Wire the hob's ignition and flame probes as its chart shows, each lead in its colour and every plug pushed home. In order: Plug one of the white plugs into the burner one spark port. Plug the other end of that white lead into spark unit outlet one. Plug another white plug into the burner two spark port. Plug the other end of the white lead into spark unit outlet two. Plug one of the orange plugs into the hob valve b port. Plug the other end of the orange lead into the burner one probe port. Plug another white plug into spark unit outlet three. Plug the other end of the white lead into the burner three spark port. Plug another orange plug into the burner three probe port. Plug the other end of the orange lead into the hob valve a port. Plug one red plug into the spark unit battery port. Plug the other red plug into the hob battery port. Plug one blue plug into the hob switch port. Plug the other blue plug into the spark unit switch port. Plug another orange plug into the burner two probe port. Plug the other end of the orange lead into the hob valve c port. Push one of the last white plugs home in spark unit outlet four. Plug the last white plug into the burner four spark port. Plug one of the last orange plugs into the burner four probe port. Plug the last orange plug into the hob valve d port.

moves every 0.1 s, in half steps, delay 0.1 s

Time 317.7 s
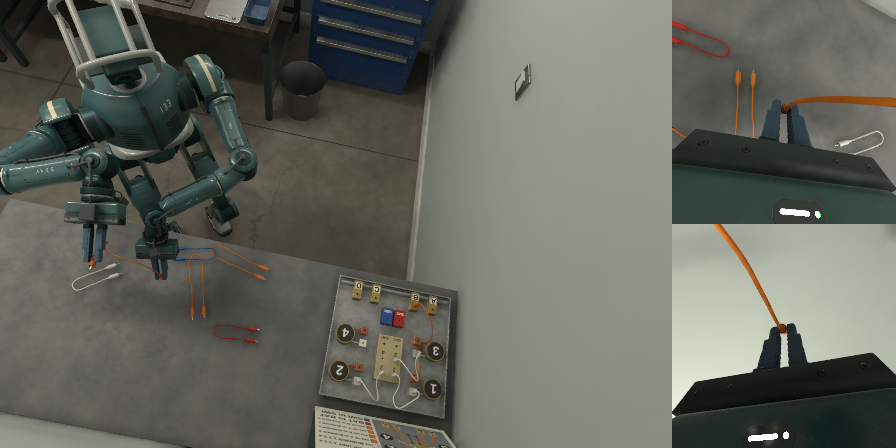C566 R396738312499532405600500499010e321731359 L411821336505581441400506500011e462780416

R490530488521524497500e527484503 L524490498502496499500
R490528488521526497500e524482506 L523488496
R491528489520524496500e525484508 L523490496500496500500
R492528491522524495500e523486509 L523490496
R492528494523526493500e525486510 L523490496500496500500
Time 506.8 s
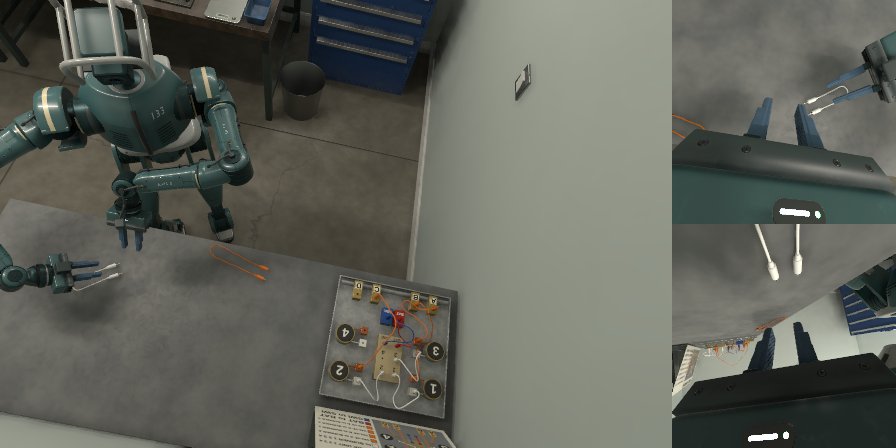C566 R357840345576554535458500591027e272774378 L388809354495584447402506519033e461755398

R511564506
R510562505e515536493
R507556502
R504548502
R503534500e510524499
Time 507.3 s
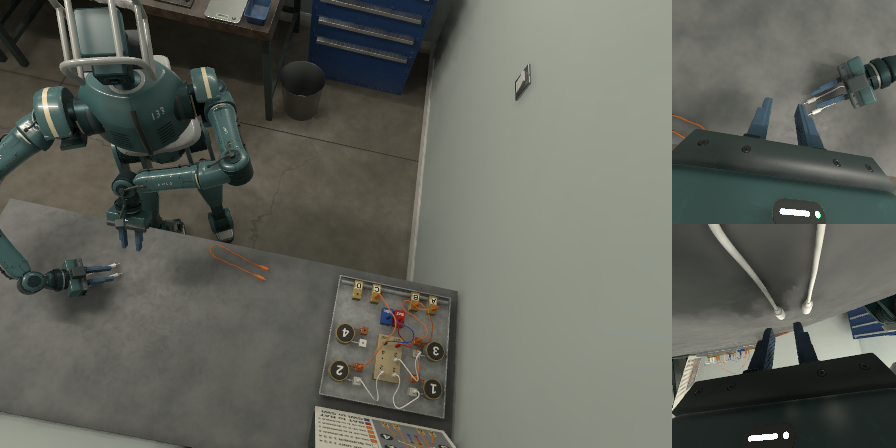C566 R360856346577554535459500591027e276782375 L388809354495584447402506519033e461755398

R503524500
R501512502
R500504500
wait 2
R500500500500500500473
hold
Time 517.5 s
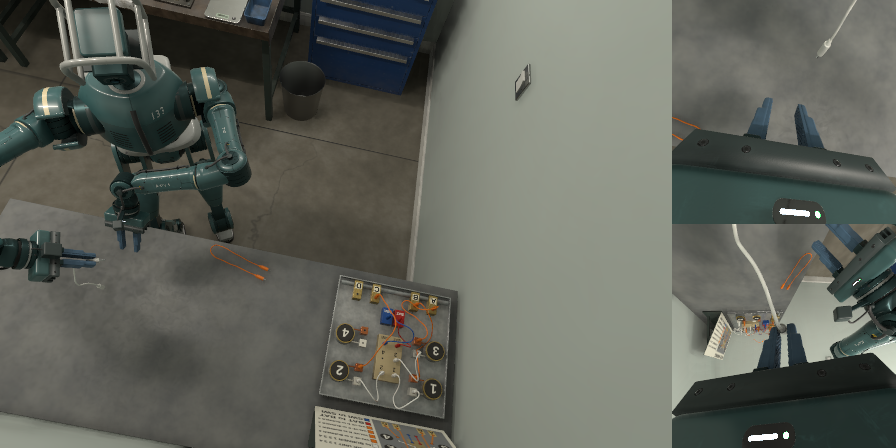C566 R384769328572567517476501597011e292748367 L386810353495584447402506520033e460756398

L463522479503504500500
L458526473501506502500
L461526467500506500500
L463524463500506500500
L468518456e458510491
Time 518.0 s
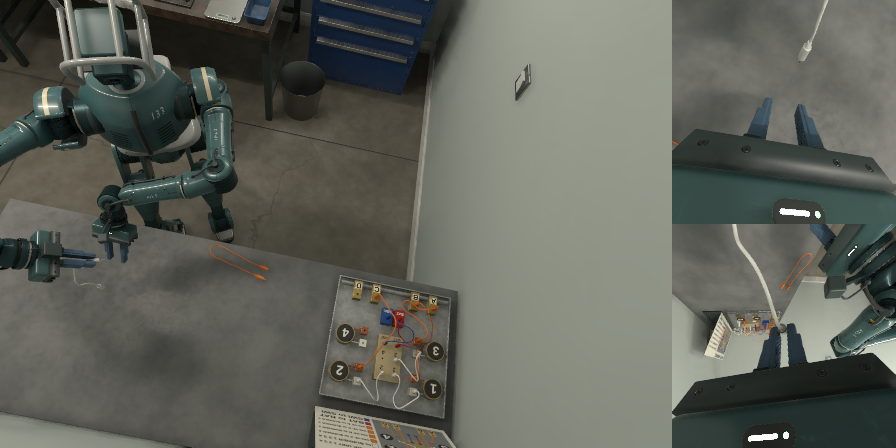C566 R384769328572567517476501597011e292748367 L376817345493585448403506525033e450761394

L471514451500502500500
L477508449
R500500500 L484506448
L489504451
L492502460
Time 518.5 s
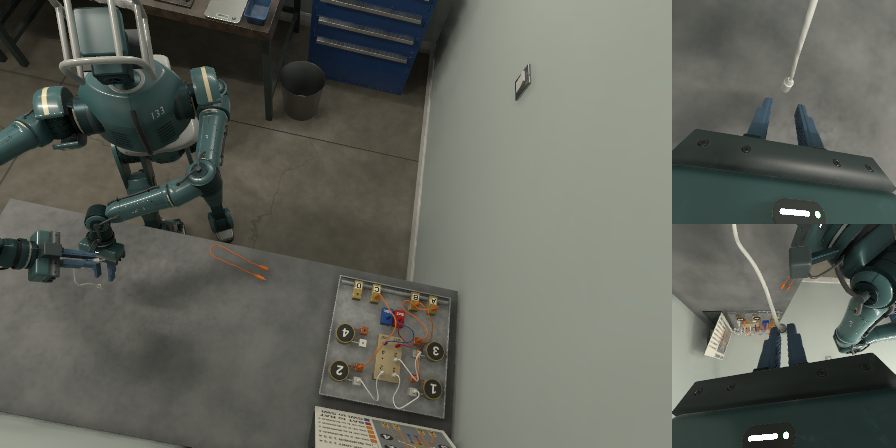C566 R384769328572567517476501597011e292747367 L370820331492585449404507526033e439765392

L495500470
L497500479
hold
L500500497
hold
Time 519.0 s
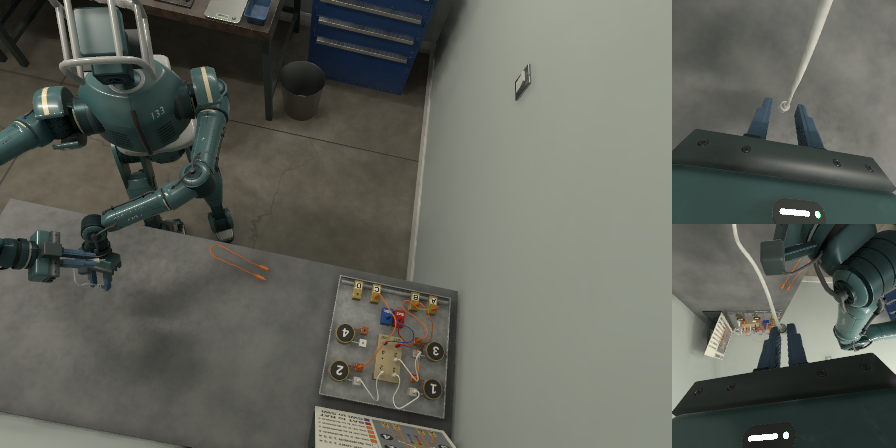C566 R384769329572567517476501597011e292747367 L369820325492585448404506526033e434767392

hold
L500500500500500500468
hold
hold
hold
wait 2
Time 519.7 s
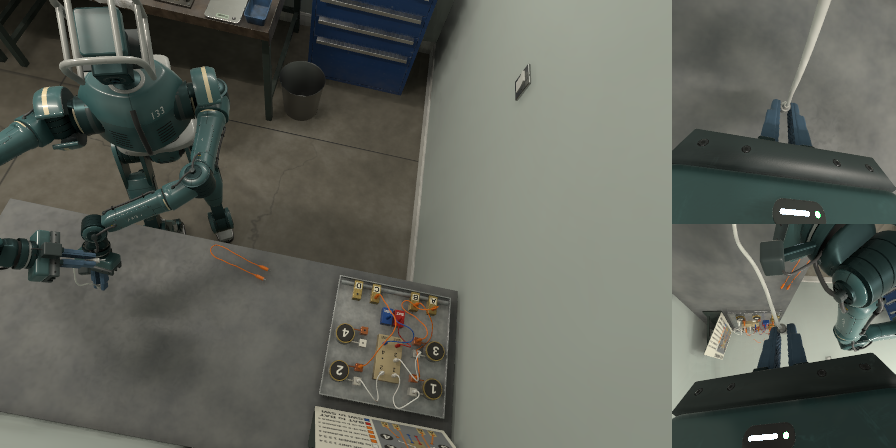C566 R384769329572567517476501597011e292747367 L369820325492585448404506526012e434767392

hold
hold
R496502498500496503500 L503500500
R493502498500490506500 L504500499500498500500
R489504496498486507500 L509498498500496500500
R483506496497482508500 L511498498500496500500
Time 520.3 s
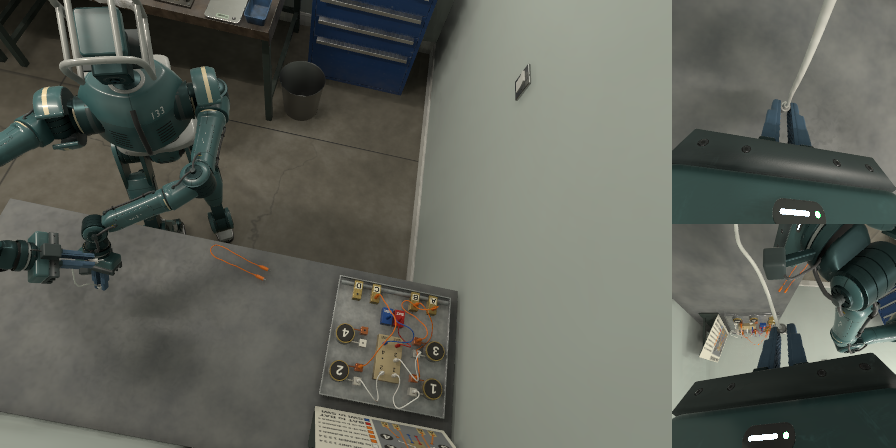C566 R382769328569569520471501596011e293747366 L369820325492585448403506525011e434767392

R479508494496476511500 L514498501498494501500
R478508493495472512500 L516498500498494501500
R479508491493470514500 L519498497500494500500
R478510490493470514500 L517498498500494500500
R479512491492472512500 L516498500497494500500
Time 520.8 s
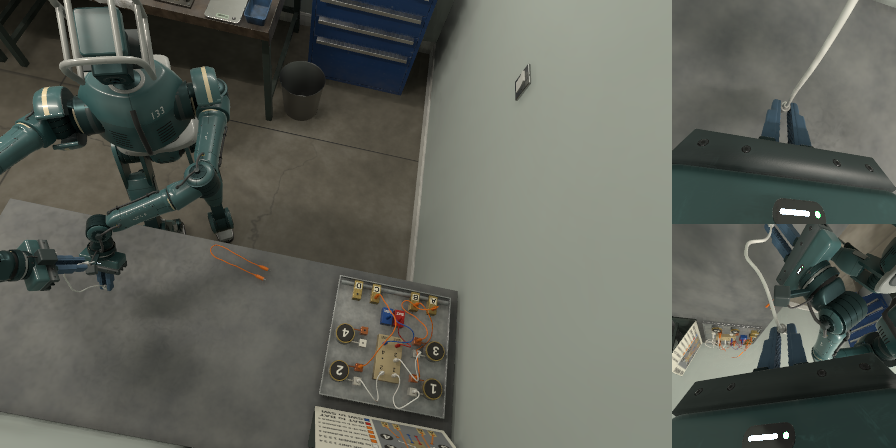C566 R375771326555577532448501586011e301746363 L374819325495585447402506520011e437766392

R481512490489472512500 L518498500497494500500
R481510490489470512500 L518496500500492500500e513490502
R484510490489472512500 L518496500500494500500
R485512489489472512500 L517496498499494498500
R487512490488472510500 L517496498497494500500
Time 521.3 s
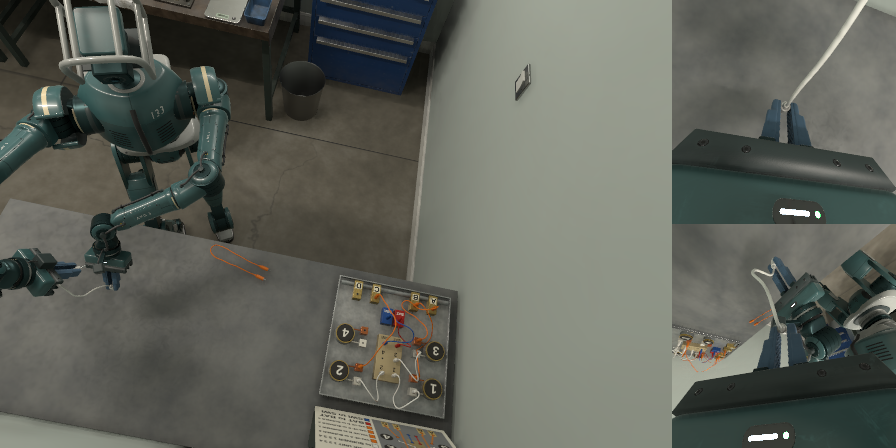C566 R369775323536586537427501568011e310744361 L379819325498584446401506514011e441765392

R489510491488472510500 L518496500498492501500
R492508491487472509500 L518496500500494500500
R494510490485472507500 L517496498500494500500
R495512488484472509500 L517496498498494501500
R497512490484472509500e512490505 L520494499497494500500
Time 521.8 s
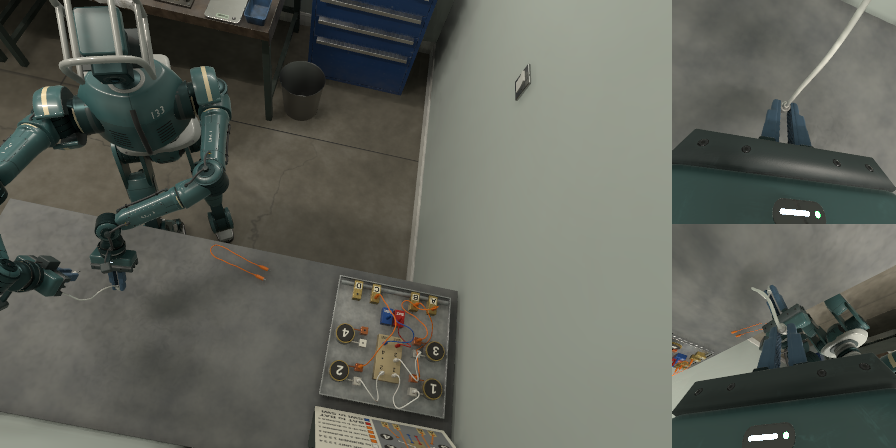C566 R366778320519593533411502546011e316743361 L383818325501584445400506507011e444764393

R499512490484472506500 L520494499499494498500e511490504
R498512489483472504500 L517494498499492498500
R498514489483474504500 L516492500497492500500
R498514489483474504500 L517494501498494501500
R501514489481474503500 L518492500498494501500
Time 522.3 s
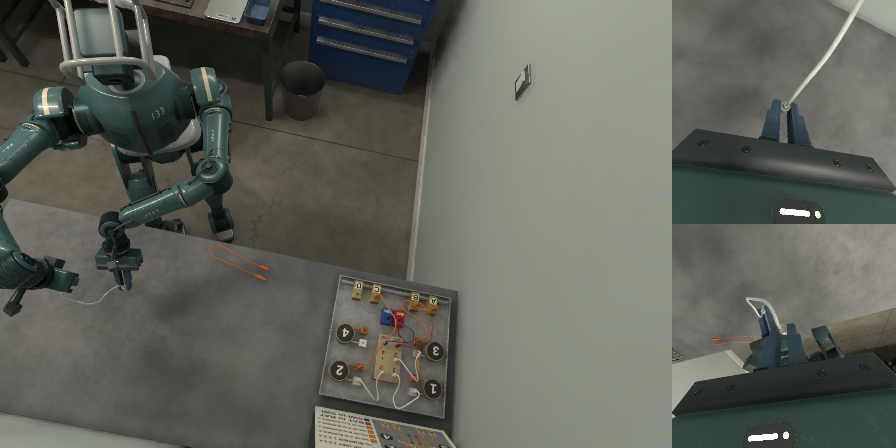C566 R365781316506598521402502521011e317741361 L388816325505582443400507501011e446762393

R502514487481474503500 L517492498499494498500
R502512487480474501500 L517492498499494498500
R502512487482474500500 L520492499498494501500
R504514489482474497500 L520490499498494501500
R506514489482472497500e477500504 L520490499499494498500
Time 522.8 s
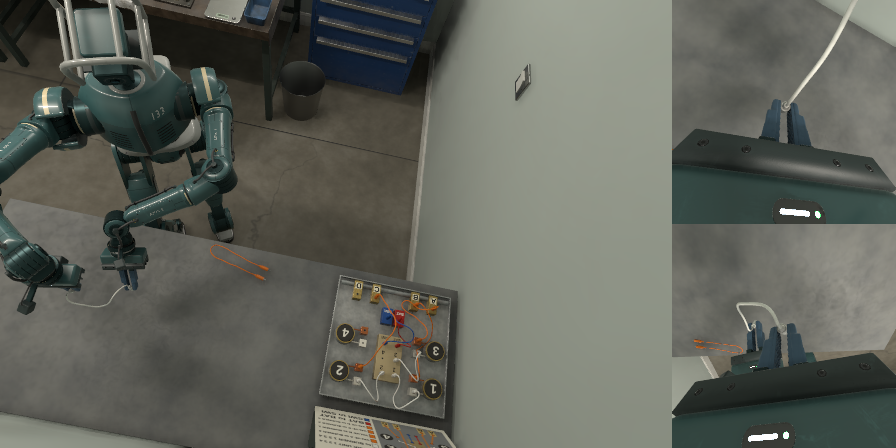C566 R366785311502600504400502495011e313742362 L393814325508582443400506495011e450761394

R506514492482472497500 L517490498499494498500
R506514492483474496500 L520490499500492500500
R506514492483474496500 L521492500500492500500
R508514493485472495500 L521492500500494500500
R509514495485472495500 L523492499497494500500
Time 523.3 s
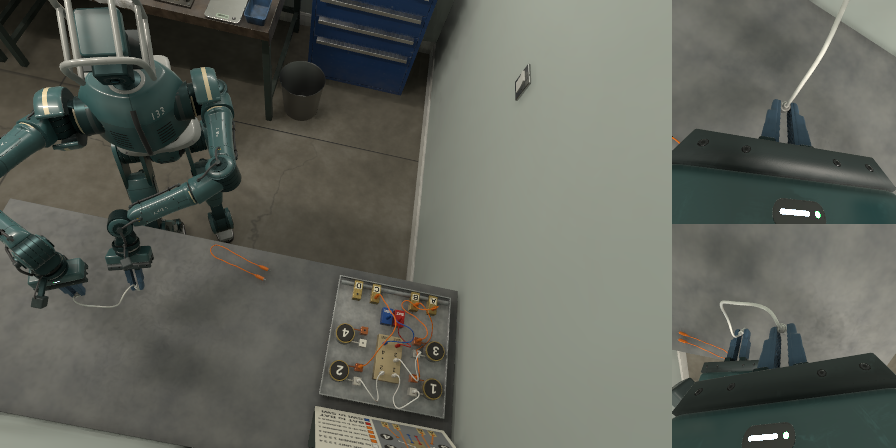C566 R368788308506599488405502468011e307743363 L399811325512581443401507488011e452760395

R507514496486472493500 L523490499500494500500
R509512498485472492500 L521492500500494500500
R510514497487470490500 L524492500500492500500
R511516498488470492500e475512505 L526492499500492500500e512488505
R511514498488472492500 L526490499500494500500
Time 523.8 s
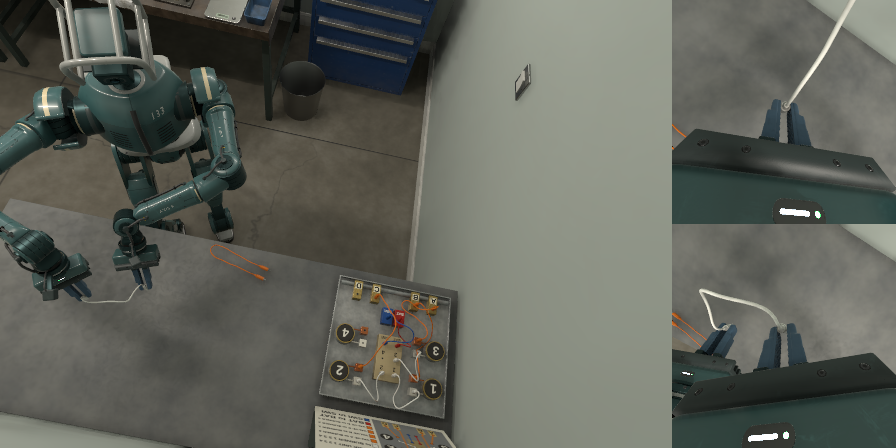C566 R372792306518596478418502443011e299748364 L405809326516581443402506482011e456759396

R511514498489472491500 L526490499500494500500
R510516499491472489500 L527492501500494500500
R513516500491470489500 L528494499500492500500
R514516501491470489500 L528492499500492500500
R515516503492470488500 L528492499500494500500
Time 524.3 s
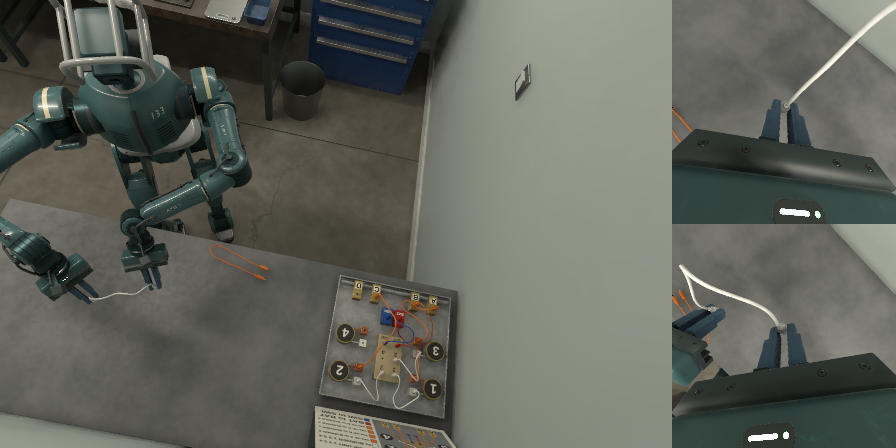C566 R377796306533591476437502422011e293753365 L412806326519581444403506476011e460757397

R515516503494470490500 L528490499500494500500
R514516504494470490500 L528490499500494500500
R514514504494474490500 L526492499500494500500
R511512504496478493500 L521494500500494500500
R508510503498484494500 L518494500
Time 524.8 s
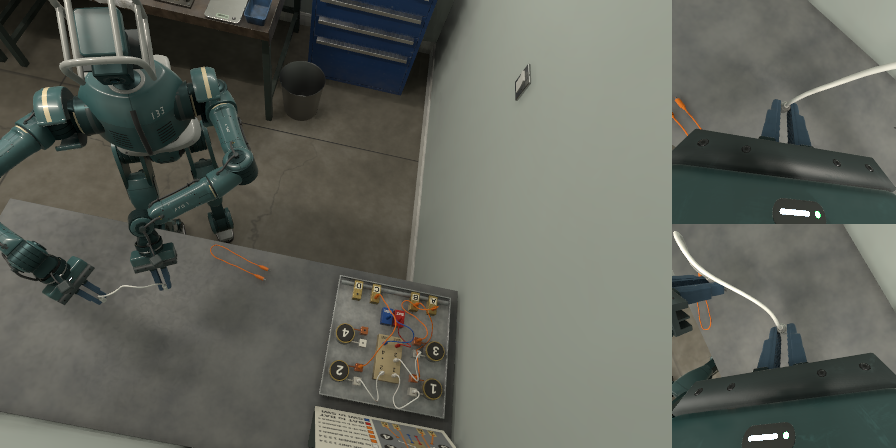C566 R382800308548586481460502408011e290759365 L419804326522581446405506470011e464756399

R505508503499490496500 L513496500500498500500
R501502502500494497500
R500500500
hold
hold
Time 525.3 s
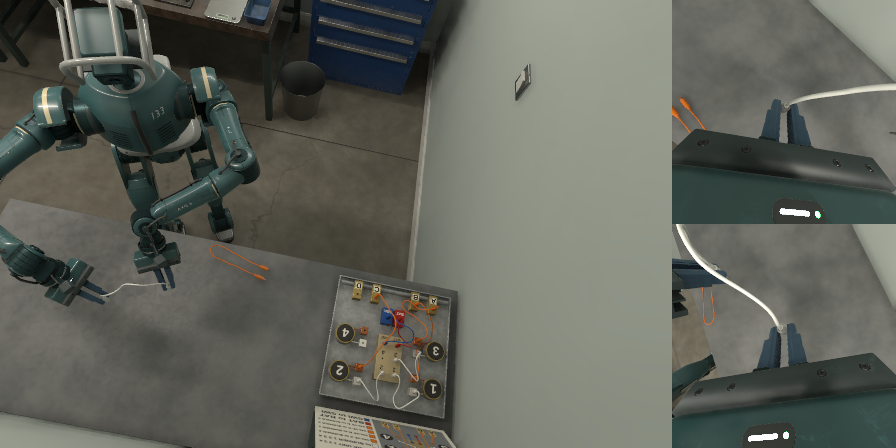C566 R383801308551584484467503406011e290762365 L422803326523581446405506469011e466755400

hold
B501501500
B502503500
B503506500
B504509499
B505511499
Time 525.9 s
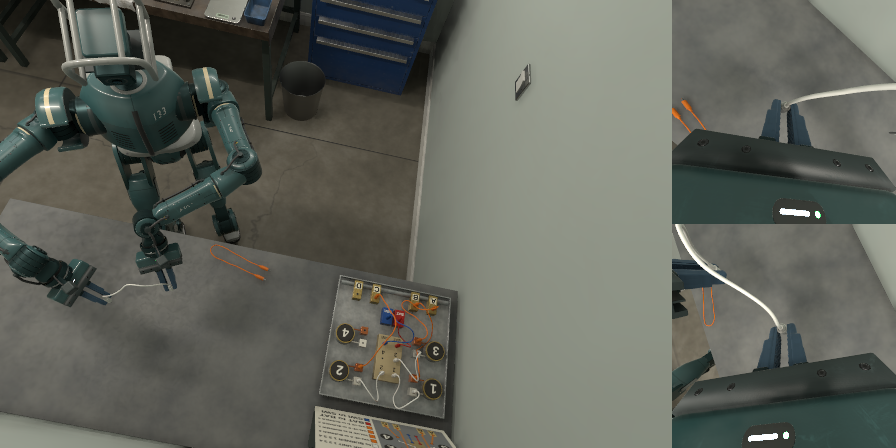C566 R385801308551584484467503406011e291762365 L424803325523581446405506469011e467755400

B506513499
B507516499
B509518499
B510520499
B511522499
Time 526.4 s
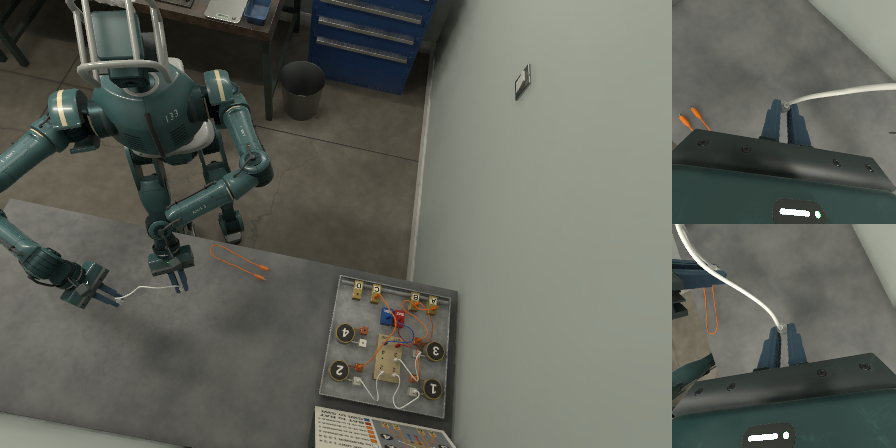C566 R394801307551584484467503406011e300762364 L432803324523581446405506469011e476755398

B511524498
B512526498
B513528498
B514530498
B515531498
